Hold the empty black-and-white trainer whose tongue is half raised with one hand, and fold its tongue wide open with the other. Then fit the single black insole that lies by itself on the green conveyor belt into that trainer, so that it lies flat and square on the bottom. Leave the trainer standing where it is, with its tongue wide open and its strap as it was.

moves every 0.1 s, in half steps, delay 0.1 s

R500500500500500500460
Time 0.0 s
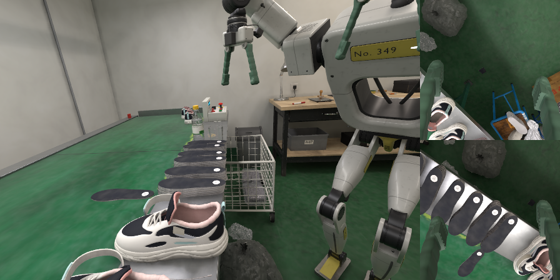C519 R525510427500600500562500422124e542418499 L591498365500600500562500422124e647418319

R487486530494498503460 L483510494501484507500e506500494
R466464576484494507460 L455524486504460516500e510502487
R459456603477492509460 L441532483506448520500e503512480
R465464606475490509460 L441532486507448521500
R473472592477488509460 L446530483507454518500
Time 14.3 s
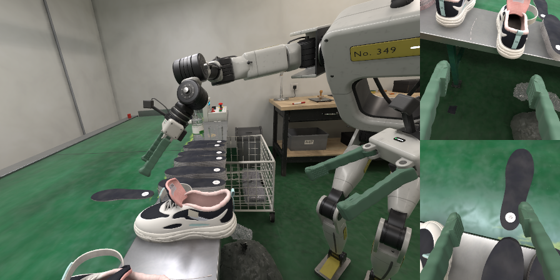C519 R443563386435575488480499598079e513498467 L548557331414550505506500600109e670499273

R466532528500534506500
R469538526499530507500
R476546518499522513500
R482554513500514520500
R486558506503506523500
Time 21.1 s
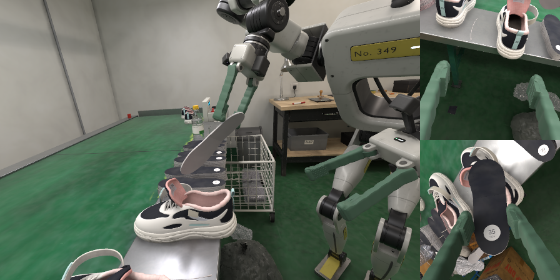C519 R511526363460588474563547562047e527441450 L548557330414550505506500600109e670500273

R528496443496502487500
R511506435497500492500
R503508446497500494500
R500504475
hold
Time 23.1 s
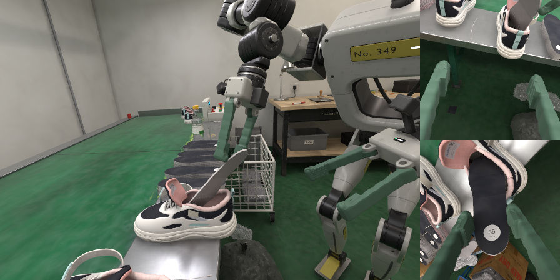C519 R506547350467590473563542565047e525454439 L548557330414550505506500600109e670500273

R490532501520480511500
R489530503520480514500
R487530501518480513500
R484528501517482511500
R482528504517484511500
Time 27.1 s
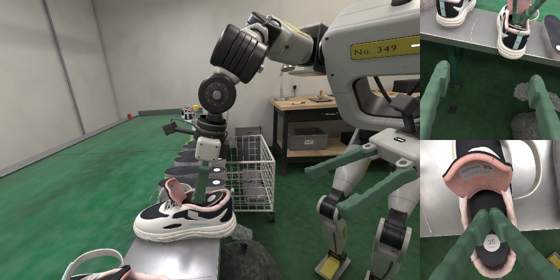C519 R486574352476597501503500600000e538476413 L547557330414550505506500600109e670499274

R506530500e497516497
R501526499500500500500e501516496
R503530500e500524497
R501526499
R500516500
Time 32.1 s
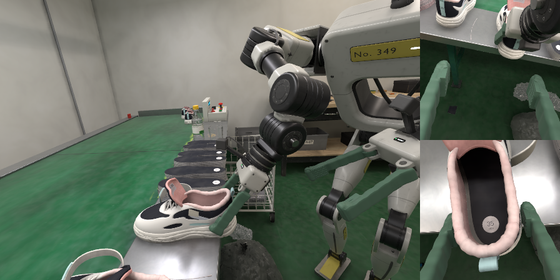C519 R495584351440580502504500600084e540485410 L548557330414550505506500600109e670500273

R500500500500500500490
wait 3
Re497508503
Re493520507
R500500500e489526514
Re490526513
Re492526511
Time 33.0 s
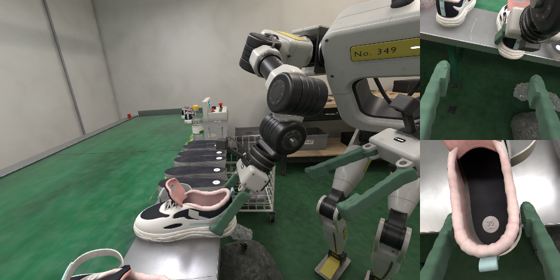C519 R495584351440580502504500600084e538489412 L548557330414550505506500600109e670500273

Re493528510
Re494528508
R500500497e499524504
R491500483e511510489
R483500469e527494470
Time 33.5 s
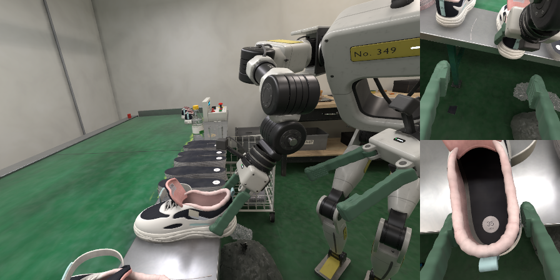C519 R495584351440580502504500600084e537496414 L548557330414550505506500600109e670500273

R479500462499502501500
R480500463500502503500
R489500477
hold
hold
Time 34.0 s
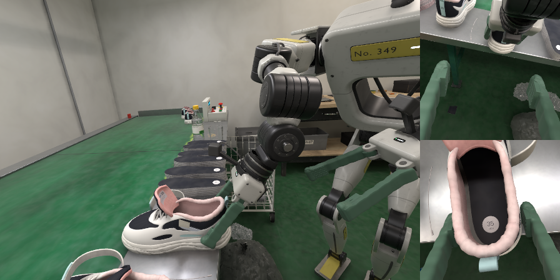C519 R491584343440580504506500600084e545496406 L548557330414550505506500600109e670500273

hold
hold
Re496512504
R500500500e493522510
Re494524508
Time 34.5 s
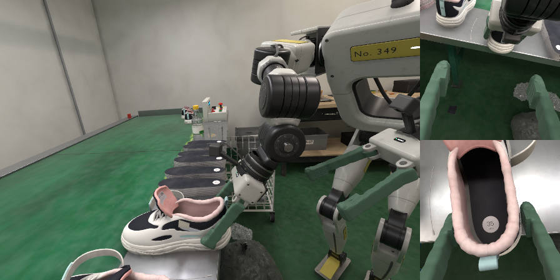C519 R491584342439580503505500600084e545497406 L548557330414550505506500600109e670500273

Re496522510
Re496522510
Re497522508
Re496522510
Re497522508
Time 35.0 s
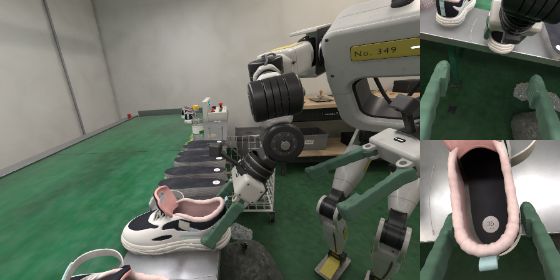C519 R491584343439580503505500600083e543504409 L548557330414550505506500600109e670500273

Re499524507
Re500524508
Re499524510
Re499524510
Re500526508
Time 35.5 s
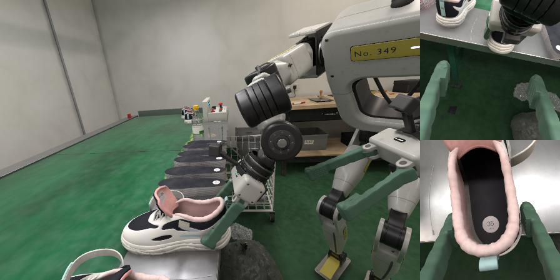C519 R491584343440580503505500600083e543510412 L548557330414550505506500600109e670500273

Re501526510
Re503530511
Re501528513
Re504528510
R497502494
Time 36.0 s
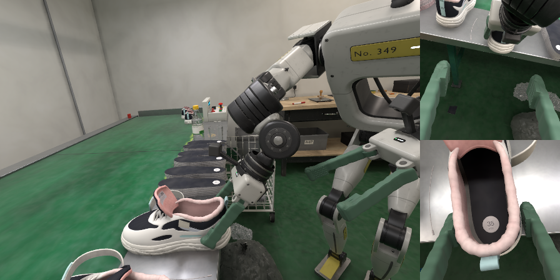C519 R491584343440580504505499600083e543517414 L548557330414550505506500600109e670500273

R494502489
R493504487
R491504486497500500490
R491506486499500499490
R493506487499500499490
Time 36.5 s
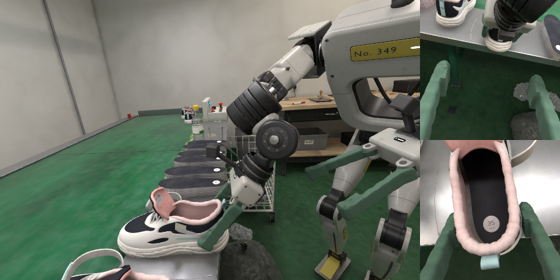C519 R489584340440580504506500600079e544517413 L548557330414550505506500600109e670500273

R496506490
hold
R499504499
hold
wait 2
R499504499499500501538
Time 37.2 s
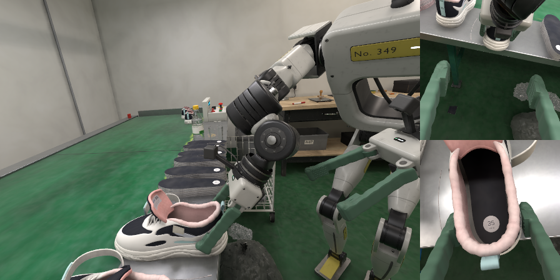C519 R489584339440580504506500600078e545515411 L548557330414550505506500600109e670500273

hold
hold
hold
R500500500
hold
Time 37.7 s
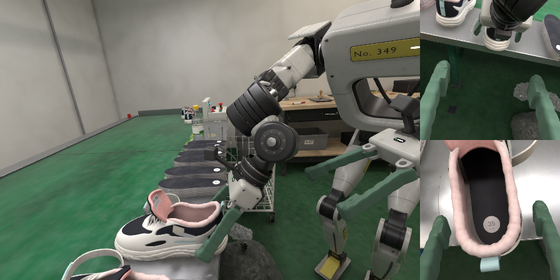C519 R488584338440580504506500600116e545516412 L547557330414550505506500600109e670500273

hold
hold
R507490499
R524468499
R531454500e508504494
R524458501e511508494
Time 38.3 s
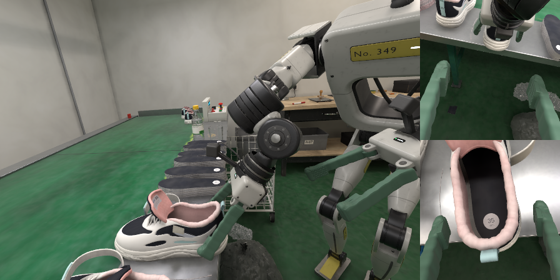C519 R491581338440580503506500600116e545516411 L547557330414550505506500600109e670500273

R516464504e511502491
R516466501e516508490
R516466501e523528491
R514466506e527538493
R510468507e530534493
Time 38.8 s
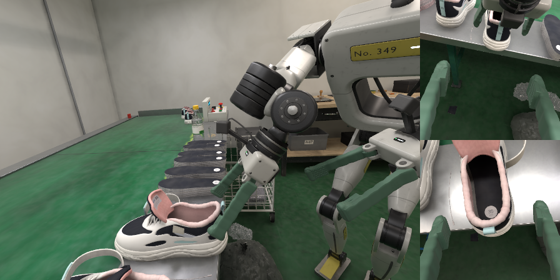C519 R496570339440580503506501600116e551522410 L548557330414550505506500600109e670500273

R510466507e530528493
R510468507e527530496
R510466507e518542510
R510468507e510546521
R511468506e501536521
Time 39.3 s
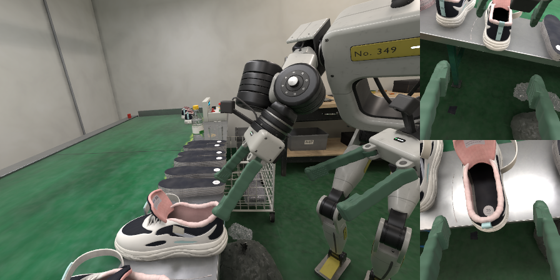C519 R499560341440580504506500600116e557532411 L548557330414550505506500600109e670500273

R510470504e496526521
R510470504e490518521
R510468504e483512523
R510474504e482508521
R506488503e487504513
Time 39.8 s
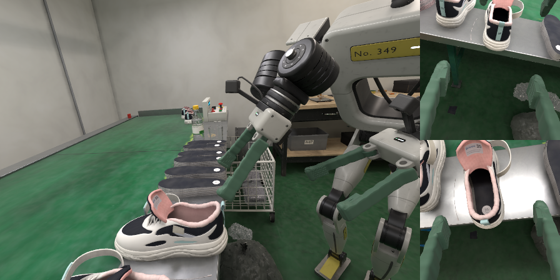C519 R502551342440580504506500600116e554536416 L548557330414550505506500600109e670500273

hold
hold
hold
hold
hold
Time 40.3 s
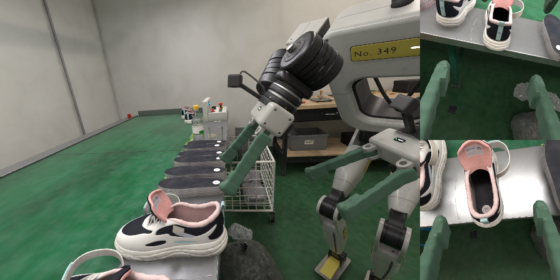C519 R502550342440580504506500600116e553536417 L548557330414550505506500600109e670500273

hold
hold
hold
hold
